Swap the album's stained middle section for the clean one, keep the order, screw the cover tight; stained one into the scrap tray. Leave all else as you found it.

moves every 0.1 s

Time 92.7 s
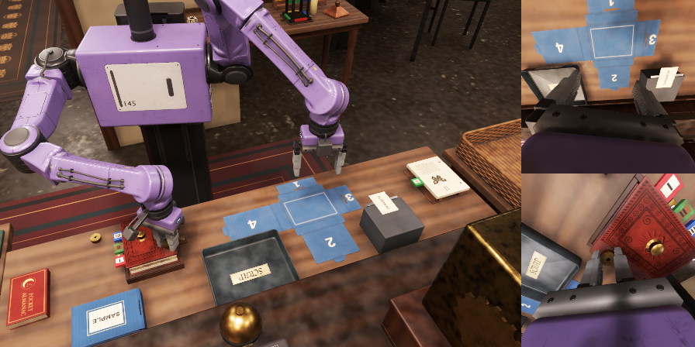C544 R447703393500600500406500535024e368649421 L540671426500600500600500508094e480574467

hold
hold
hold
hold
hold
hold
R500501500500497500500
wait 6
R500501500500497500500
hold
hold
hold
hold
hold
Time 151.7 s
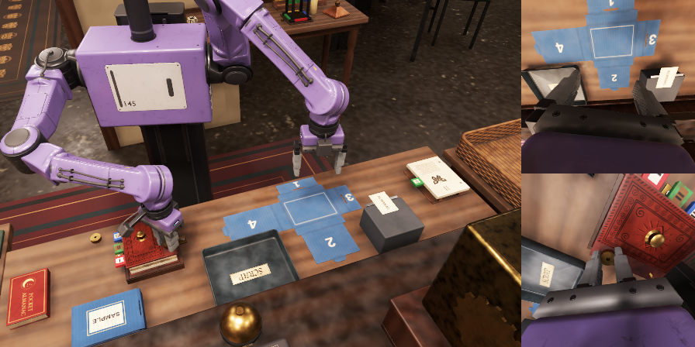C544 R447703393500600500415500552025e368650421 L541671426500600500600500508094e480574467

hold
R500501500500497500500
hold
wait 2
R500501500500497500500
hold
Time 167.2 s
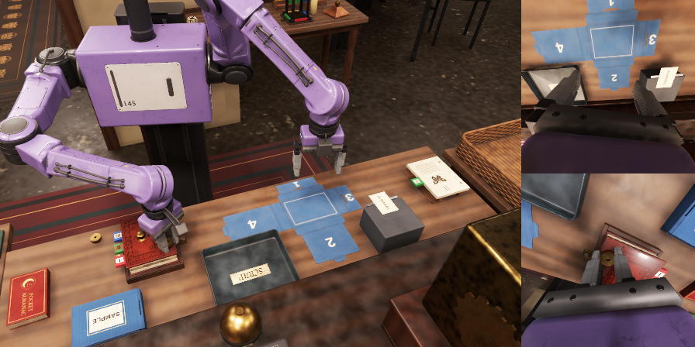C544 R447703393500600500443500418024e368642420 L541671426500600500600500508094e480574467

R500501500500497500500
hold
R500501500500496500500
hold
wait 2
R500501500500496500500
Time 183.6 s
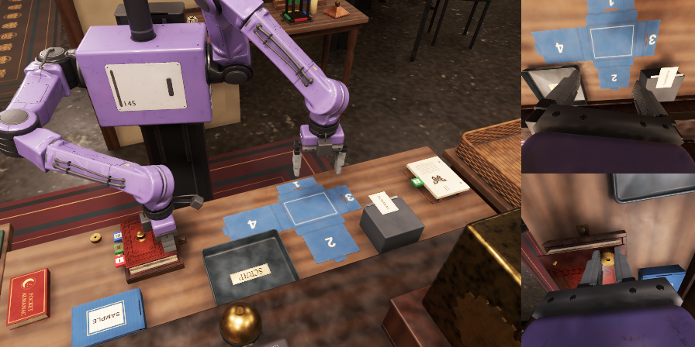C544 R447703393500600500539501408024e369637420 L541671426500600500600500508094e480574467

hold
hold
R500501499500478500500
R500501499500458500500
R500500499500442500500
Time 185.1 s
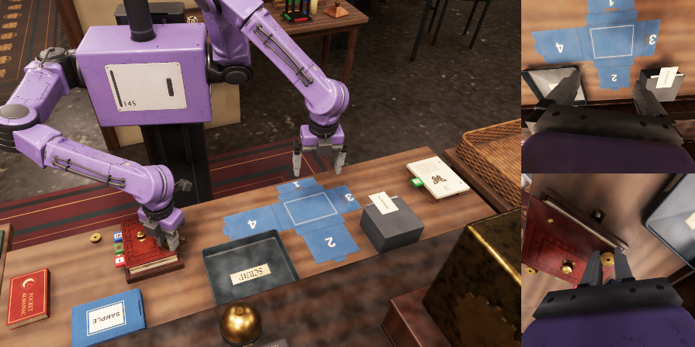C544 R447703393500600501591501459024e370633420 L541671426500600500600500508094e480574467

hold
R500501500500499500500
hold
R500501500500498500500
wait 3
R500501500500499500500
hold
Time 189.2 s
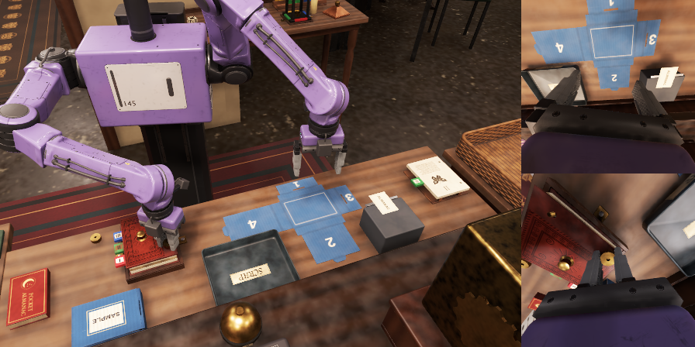C544 R447703393500600500595500469024e370633420 L541671426500600500600500508094e480574467

hold
hold
R500501500500499500500
hold
R500501500500498500500
hold
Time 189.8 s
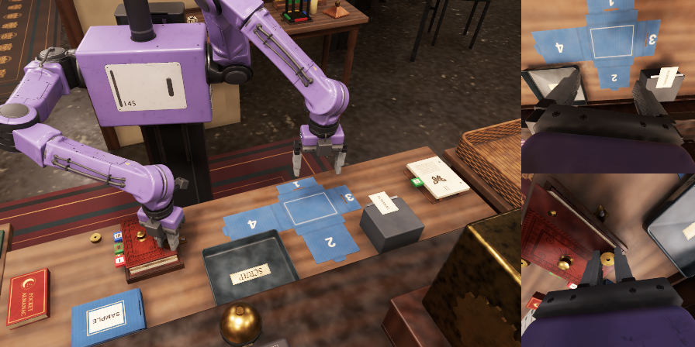C544 R447703393500600500596500471024e370633420 L541671426500600500600500508094e480574467

hold
hold
R500501500500503500512
R500501500500510500500
R500501500500530500500e497506500
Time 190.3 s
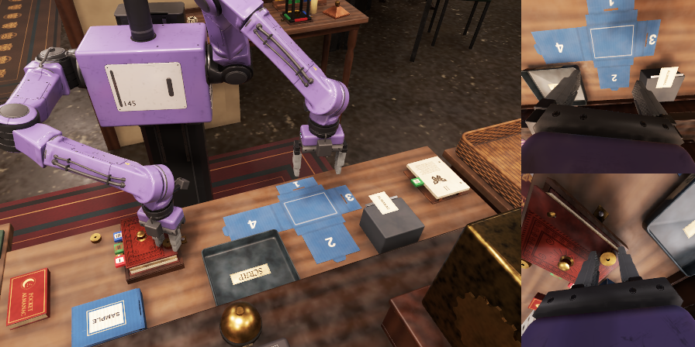C544 R447703393500600500594500466036e370633420 L541671426500600500600500508094e480574467

R500501500500550500500
R500501500500566500500
R499501500500573500500
R499501500500576500500
R500501500500577500500
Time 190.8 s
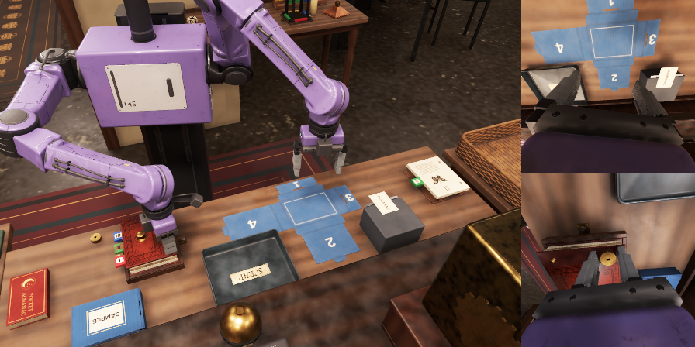C544 R447703393500600500534500406036e369636420 L541671426500600500600500508094e480574467

R500501500500577500500
R500501500500578500500
R500501500500578500500e496513501
R500501500500577500500
R500501500500577500500
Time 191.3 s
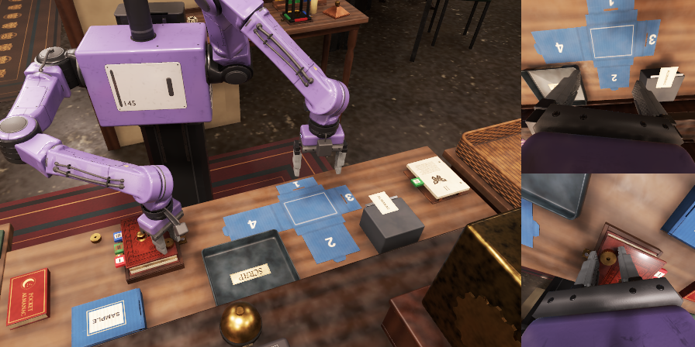C544 R447703393500600501435501424036e368641420 L541671426500600500600500508094e480574467

R500501500500577500500
R500501500499577500500
R500501500500577500500
R500501500500577500500
R500501500500578500500e501517502
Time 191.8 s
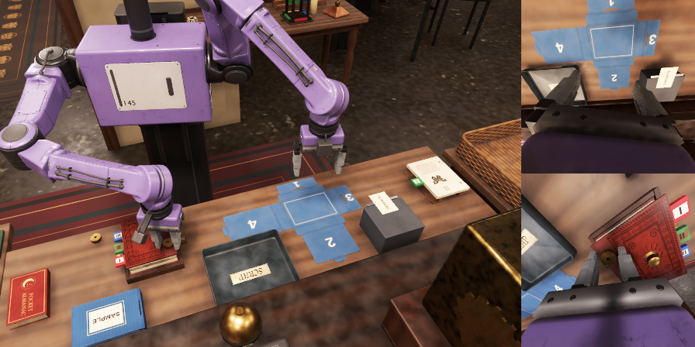C544 R447703393501600500402501518036e368646421 L541671426500600500600500508094e481574466

R500501500500578501500
R500501500500577501500
R500501500500577500500
R500501501500577500500
R500501501500577500500
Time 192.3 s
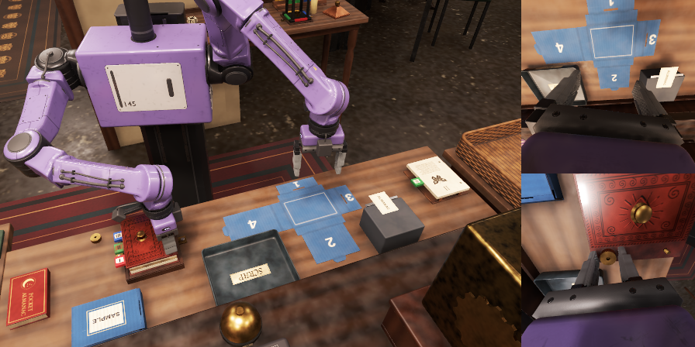C544 R448703393500600500466500594036e369653422 L541671426500600500600500508094e480574467

R499501500500577500500
R499502500500577500500
R500501500500577500500
R500501500500577500500e507520507
R500501500500573500500e511527511
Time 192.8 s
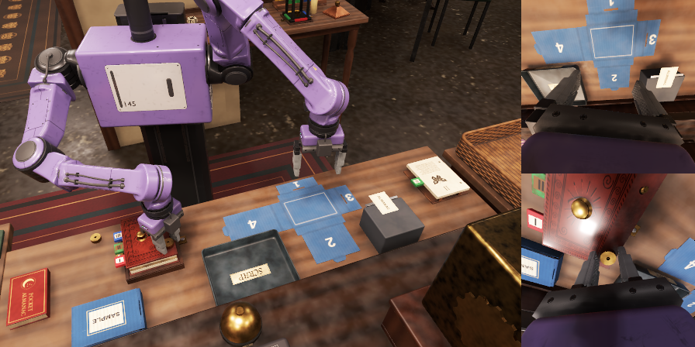C544 R447702393500600500564500577036e370660424 L541671426500600500600500508094e480574467

R500502500500551500500
R500502500500522500464
R500501500500484500500
R500501500500454500500
R500501500500435500500
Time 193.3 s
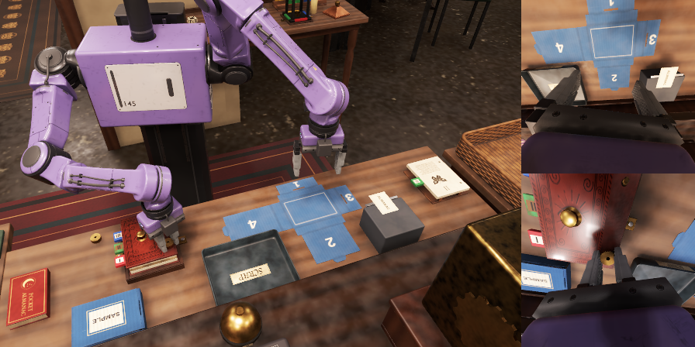C544 R447703393500600500567500574024e372664426 L541671426500600500600500508094e480574467

R500501500500426500500
R500501500500423500500
R500501500500423500500
R500501500500423500500
R500501500499423500500
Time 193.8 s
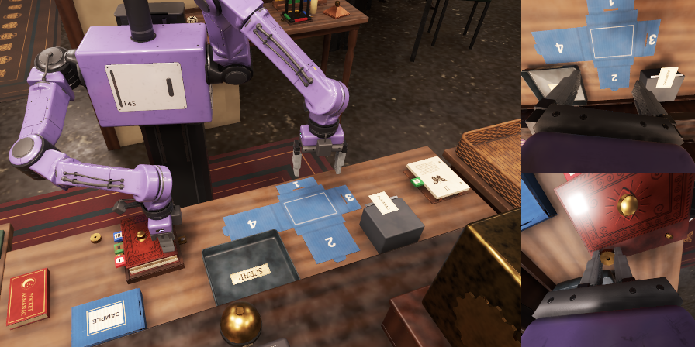C544 R447703393500600500471500596024e369657423 L540671426500600500600500508094e480574467

R500501500499423500500e496482495
R500501500499423500500
R500501500499423500500
R500501500499423500500
R500501500500422500500
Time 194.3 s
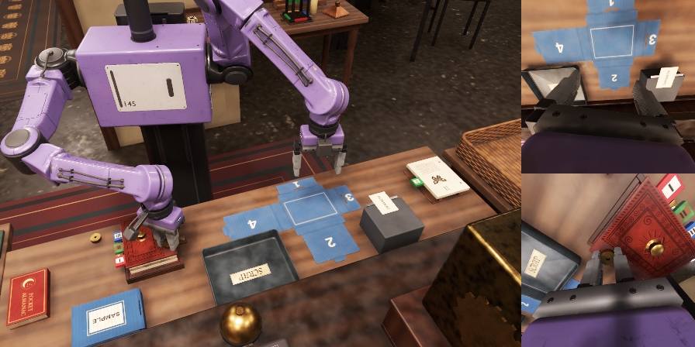C544 R447703393500600500403500524024e368650421 L540671426500600500600500508094e480574467

R500501500500422500500
R500501500500423500500e499484498
R500501500500423500500
R500501500500423500500
R500501500500423500500
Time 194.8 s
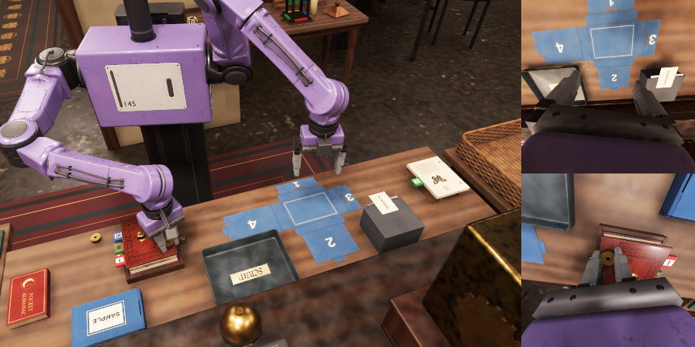C544 R447703393500600500431500428024e368644420 L540671426500600500600500508094e480574467

R500501500500423500500
R500501500500422500500
R500501500500422500500e499487500
R500501500500422500500
R500501500500423500500
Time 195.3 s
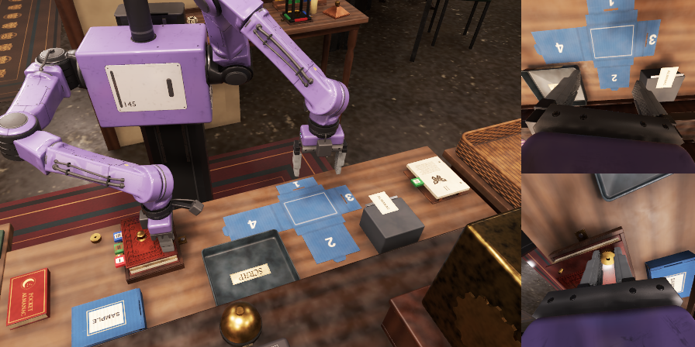C544 R447702393500600500528500404024e369639420 L541671426500600500600500508094e480574467

R500501500500423500500
R500501500500423500500
R500501500500427500500
R500501500500446500500
R500501500500468500500
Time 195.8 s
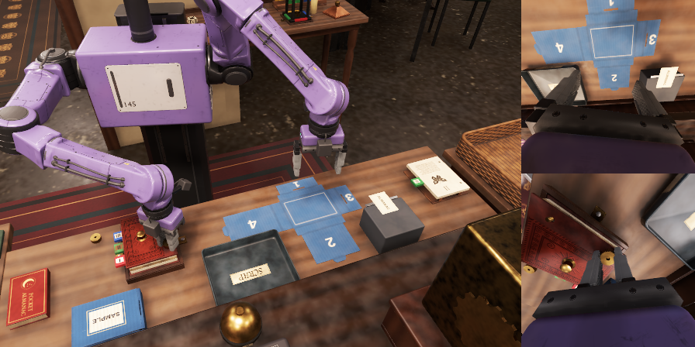C544 R447702393500600500594500465024e369634420 L541671426500600500600500508094e480574467

hold
hold
hold
hold
R500501500500504500512
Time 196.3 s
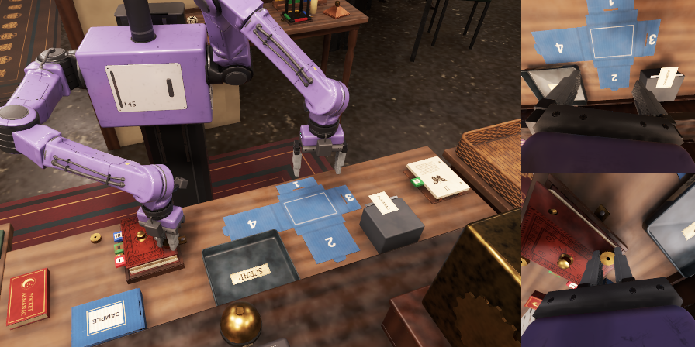C544 R447702393500600500596500472025e369634420 L541671426500600500600500508094e480574467

R500501500500511500500
R500501500500530500500e497506500
R500501501500550500500
R500501500500566500500
R500501500500573500500
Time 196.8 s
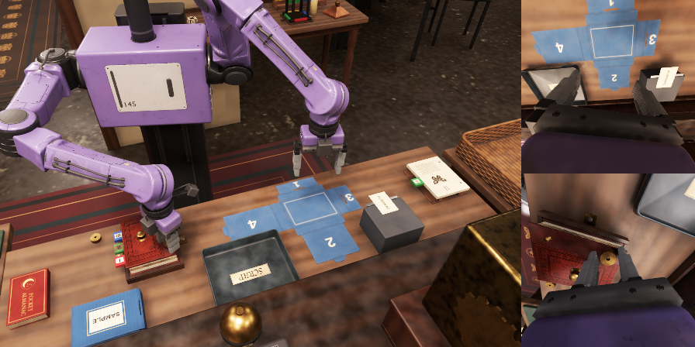C544 R447702393500600500568500427036e369636420 L541671426500600500600500508094e480574467

R500501500500576500500
R500501500500577500500
R500501500500577500500
R500501500500577500500e497515501
R500501500500577500500
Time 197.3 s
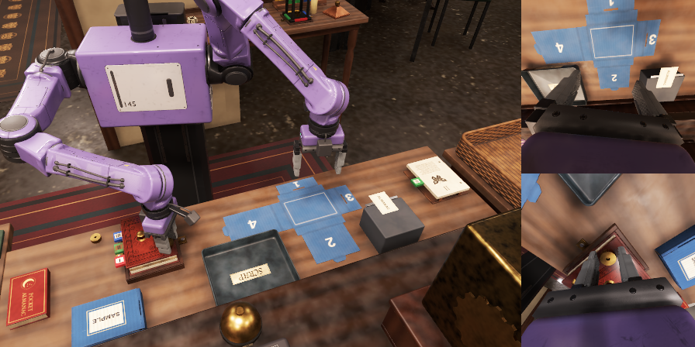C544 R447702393500600501472501404036e368640420 L541671426500600500600500508094e480574467

R500501500500578500500
R500501500500578500500
R500501500499577500500
R500501501500577500500
R500501500500577500500
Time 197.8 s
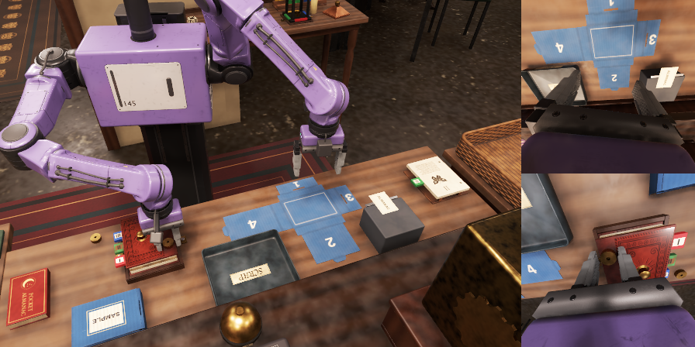C544 R447702393501600500403501476036e368646421 L541671426500600500600500508094e480574467

R500502500500577500500
R500502500500577500500
R500501500500577500500
R500501500500577500500
R499501500500578500500e504519504
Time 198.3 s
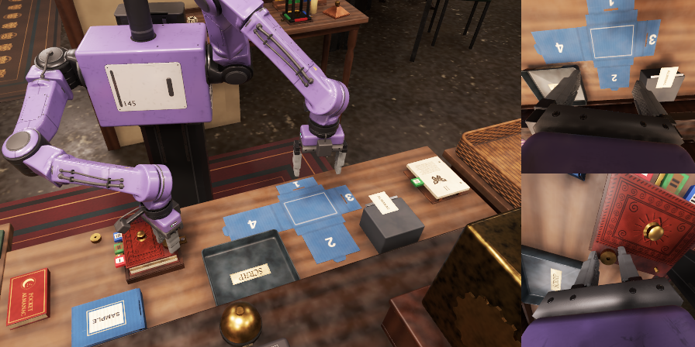C544 R448702393501600500430501572036e368652422 L541671426500600500600500508094e480574467

R500501500500578500500
R500501500500578500500
R500501500500577500500
R500501500501577500500
R500502501501577500500
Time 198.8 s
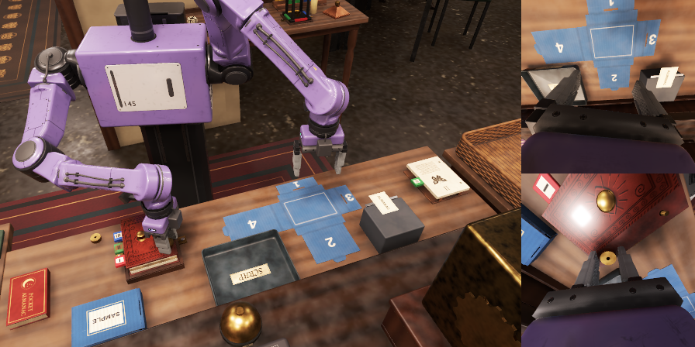C544 R448702393500600500528500596036e370660424 L541671426500600500600500508094e480574467

R500502501501577500500
R499501500500573500500
R499501500500550500500
R500501500500521500464
R500501500500483500500
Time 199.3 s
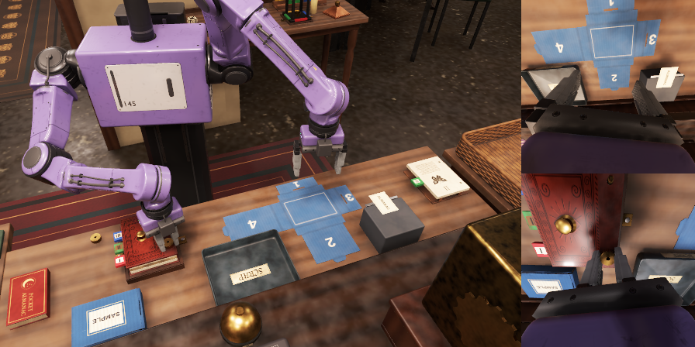C544 R447702393500600500584500554024e372665426 L541671426500600500600500508094e480574467

R500501500500454500500
R500501500500435500500
R500501500500427500500
R500501500500424500500e495483494
R500501500499423500500
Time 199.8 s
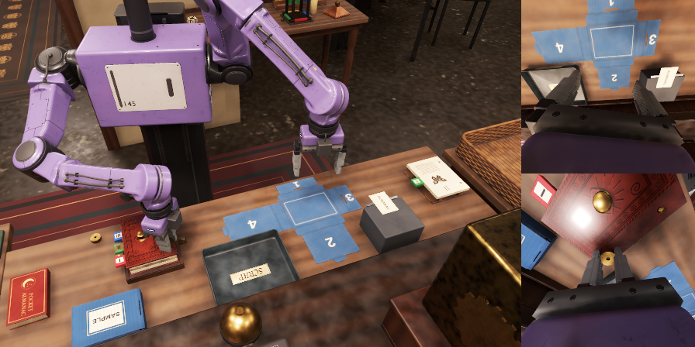C544 R447702393500600500513500599024e370660424 L540671426500600500600500508094e480574467

R500501500499423500500
R500501500499423500500
R500501500499423500500
R500501500499423500500
R500501500499423500500
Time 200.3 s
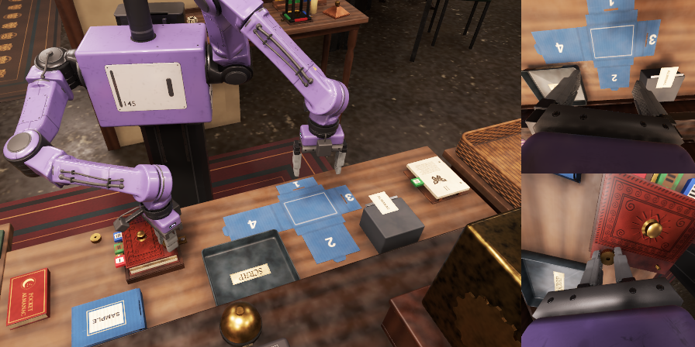C544 R447702393500600500421500561024e369653422 L540671426500600500600500508094e480574467

R500501500499423500500
R500501500500422500500
R500501500500422500500
R500501500500423500500e499485498
R500501500500423500500
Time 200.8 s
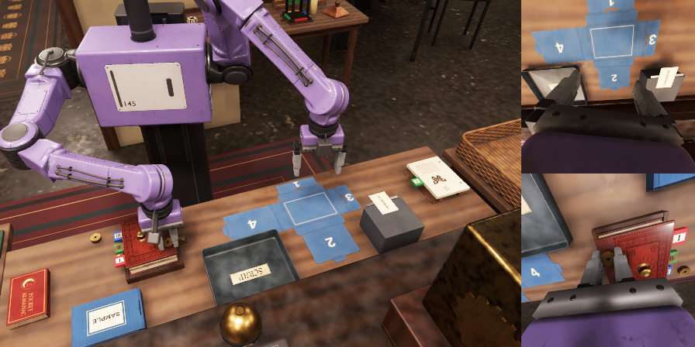C544 R447702393500600500408500462024e368646421 L540671426500600500600500508094e480574467

R500501500500423500500
R500501500500423500500
R500501500500423500500
R500501500500422500500
R500501500500422500500
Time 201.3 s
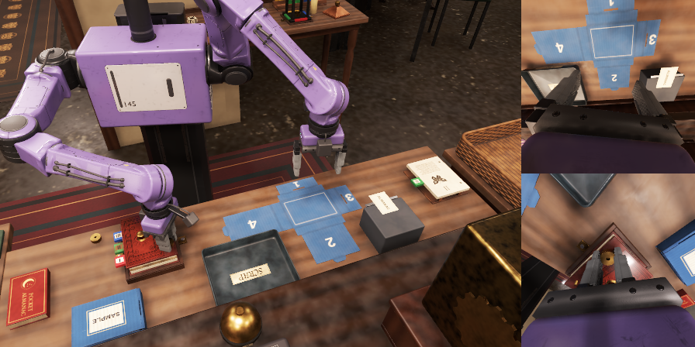C544 R447702393500600500486500401024e368640420 L541671426500600500600500508094e480574467

R500501500500422500500
R500501500500423500500e500490500
R500501500500423500500
R500501500500423500500
R500501500500426500500
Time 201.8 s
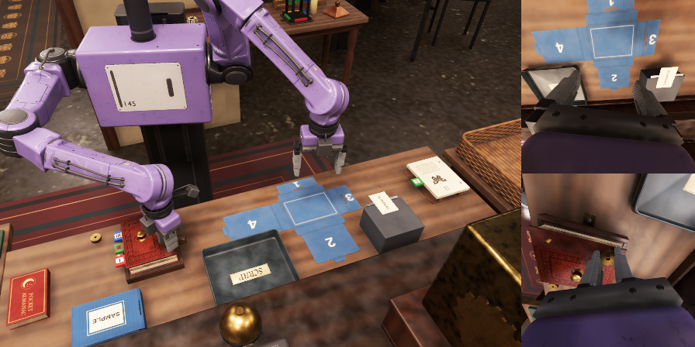C544 R447702393500600500572500431024e369636420 L541671426500600500600500508094e480574467

R500501500500446500500
R500501500500468500500
hold
hold
hold
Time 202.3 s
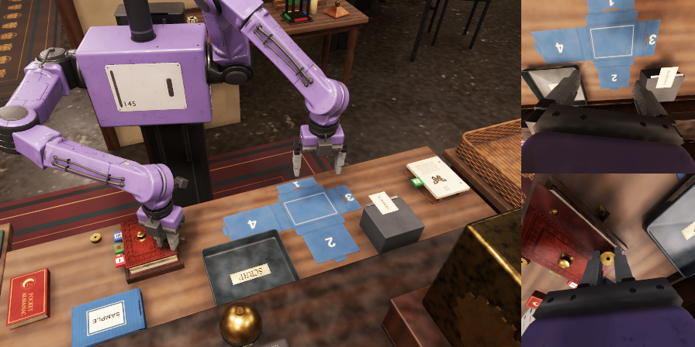C544 R447702393500600500596500472024e369634420 L541671426500600500600500508094e480574467

hold
R500501500500504500512
R500501500500511500500
R500501500500530500500
R500501500500550500500
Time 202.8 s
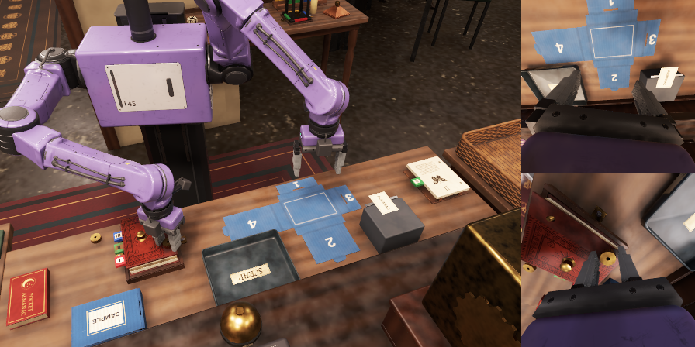C544 R447702393500600500590500456036e369634420 L541671426500600500600500508094e480574467

R500501500500566500500
R500501500500574500500
R500501500500576500500e497512500 Le499499502
R500501500500577500500
R500501500500577500500
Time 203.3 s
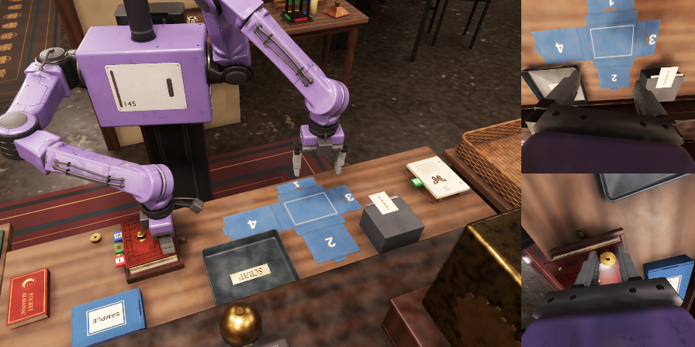C544 R447702393500600500513501401036e369638420 L541671426500600500600500508094e480574467

R500501500500577500500
R500501500500577500500
R500501501500578500500
R500501500500578500500e499514501
R500501500500577500500
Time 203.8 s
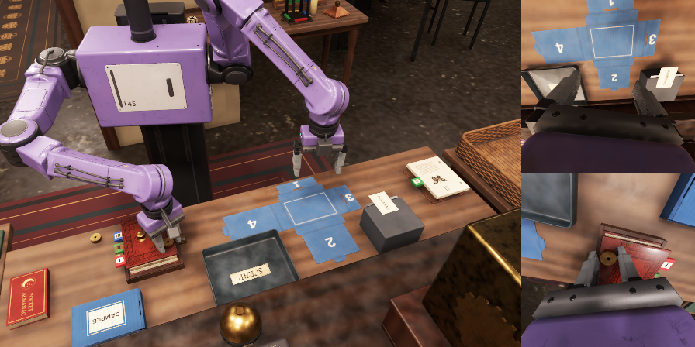C544 R448702393500600500421501439036e368643420 L541671426500600500600500508094e480574467

R500501500500577500500
R500502500500577500500
R500502501500577500500
R500501500500577501500e502516503
R500501500500577501500
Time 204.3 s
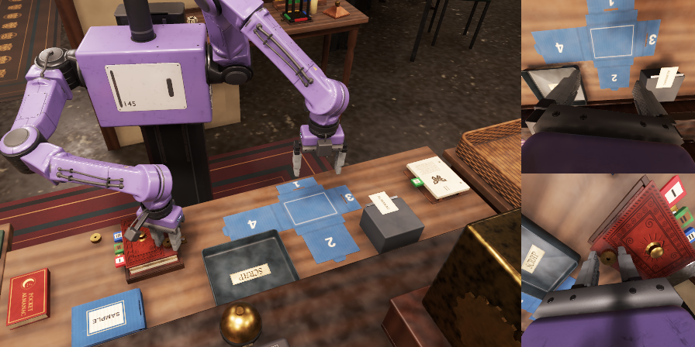C544 R448702393501600500407501538036e368650421 L541671426500600500600500508094e480574467

R500501500500578501500
R499501500500578500500
R499501501500577500500
R499501500500577500500
R500501500500577500500
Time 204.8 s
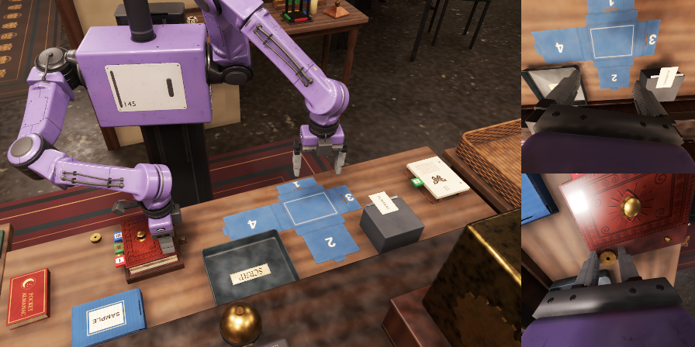C544 R447702393500600500476500597036e369657423 L541671426500600500600500508094e480574467

R500502500500577500500
R500502500500577500500
R500501500500577500500
R500501500500573500500e509519508
R500501501500551500500
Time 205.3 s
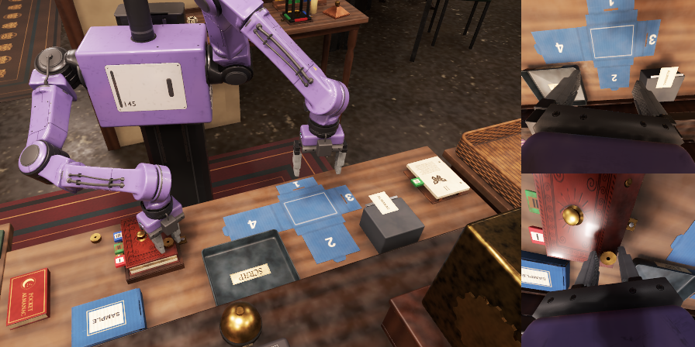C544 R447702392500600500577500563036e371663425 L541671426500600500600500508094e480574467

R500501501500521500464
R500501500500483500500
R500501500500454500500
R500501500500435500500
R500501500500427500500
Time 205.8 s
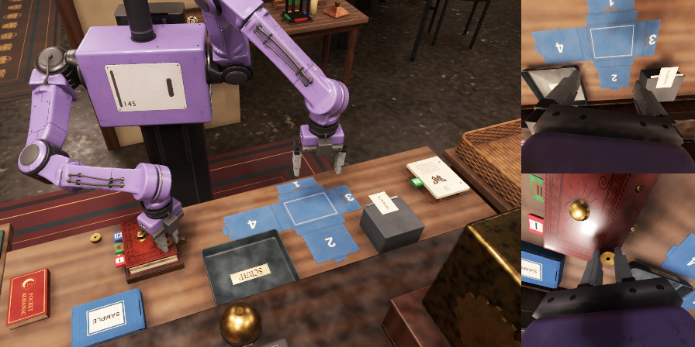C544 R447702393500600500552500586024e371663425 L540671426500600500600500508094e480574467

R500501500500424500500
R500501500500423500500
R500501500500423500500
R500501500500423500500
R500501500499423500500
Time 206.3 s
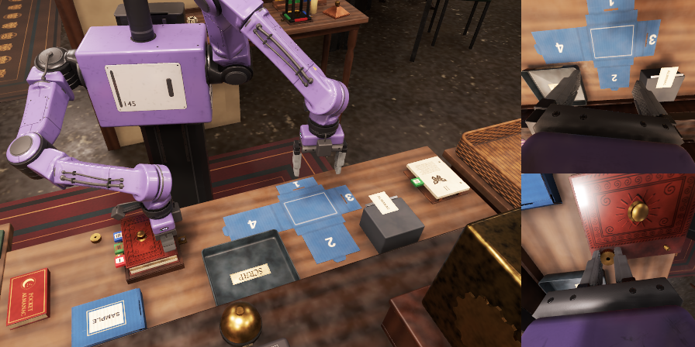C544 R447702393500600500452500588024e369656422 L540671426500600500600500508094e480574467

R500501500499423500500
R500501500499422500500
R500501500499422500500e498485497
R500501500499423500500
R500501500500423500500
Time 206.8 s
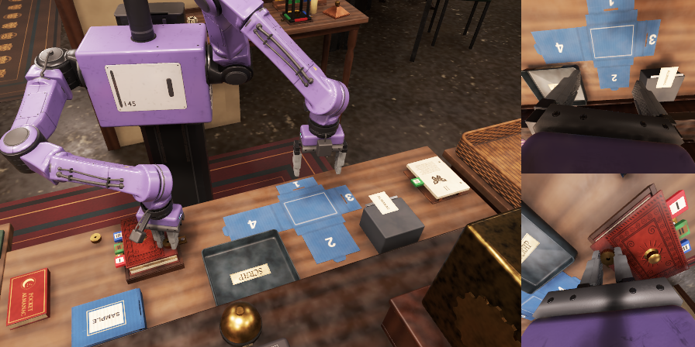C544 R447702393500600500400500503024e368649421 L541671426500600500600500508094e480574467

R500501500500423500500
R500501500500423500500
R500501500500423500500
R500501500500423500500
R500501500500422500500
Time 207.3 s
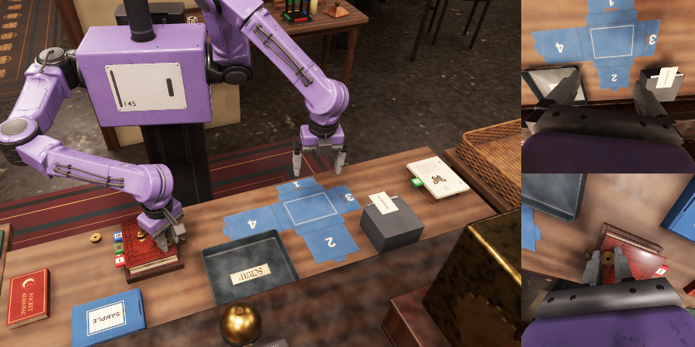C544 R447702393500600500447500415024e368643420 L541671426500600500600500508094e480574467

R500501500500422499500
R500501500500422499500
R500501500500423500500e500488500
R500501500500423500500
R500501500500423500500
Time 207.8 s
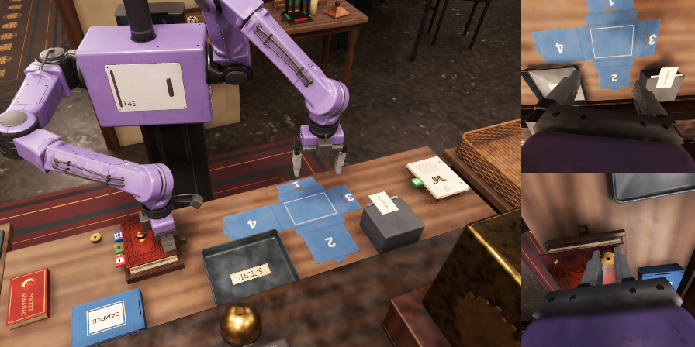C544 R447702393500600500547500412024e369638420 L541671426500600500600500508094e480574467

R500501500500423500500
R500501500500426500500
R500501500500446500500
R500501500500468500500
hold
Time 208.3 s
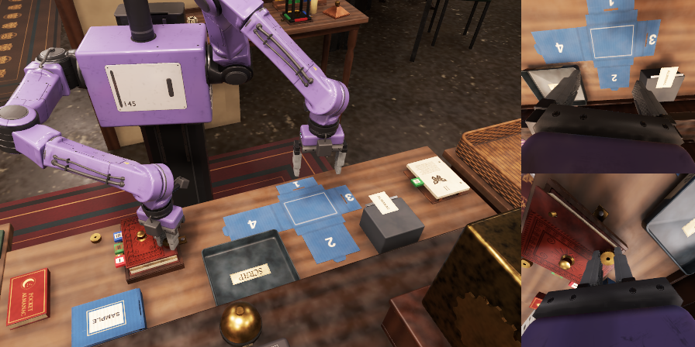C544 R447702393500600500595500470024e369634420 L541671426500600500600500508094e480574467

hold
hold
hold
R500501500500504500512
R500501500500511500500
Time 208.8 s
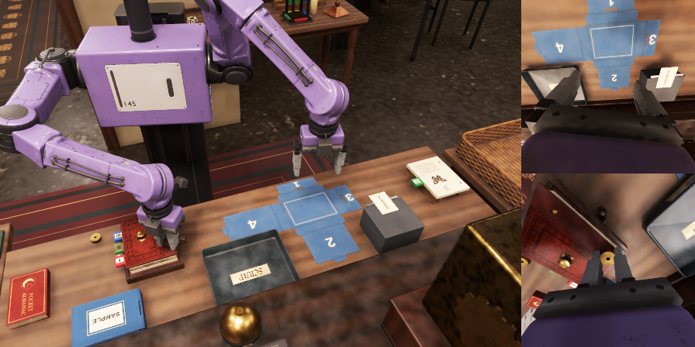C544 R447702393500600500595500470035e369634420 L541671426500600500600500508094e480574467

R500501500500530500500
R500501500500550500500e497507500
R500501500500566500500
R500501500500573500500
R500501500500576500500
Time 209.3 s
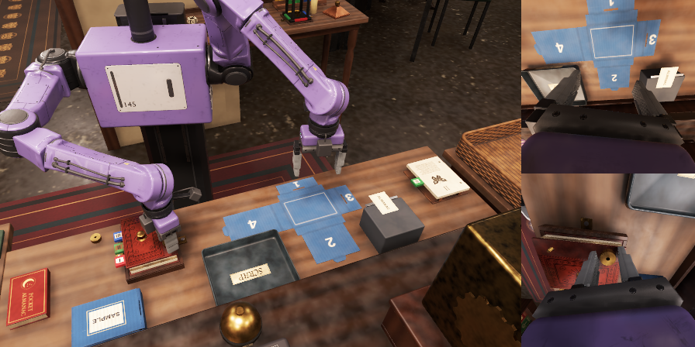C544 R448702393500600500552500415036e369636420 L541671426500600500600500508094e480574467

R500501500500577500500
R500501500500577500500e496513501
R500501500500577500500
R500502500500578500500
R500502500500578500500
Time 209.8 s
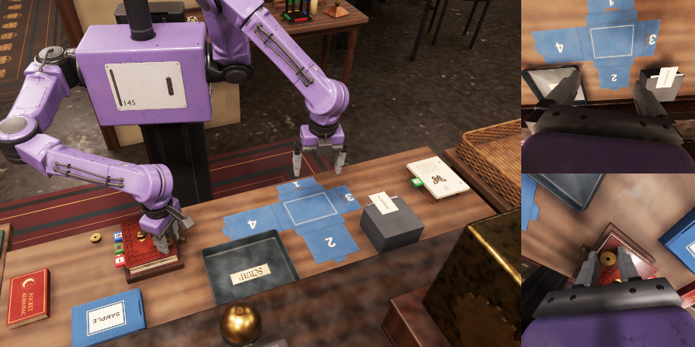C544 R448702393500600501452501412036e368641420 L541671426500600500600500508094e481573467

R500501500500578500500
R500501500500577500500
R500501501500577500500
R500501501500577500500e499517502
R499501501500577500500
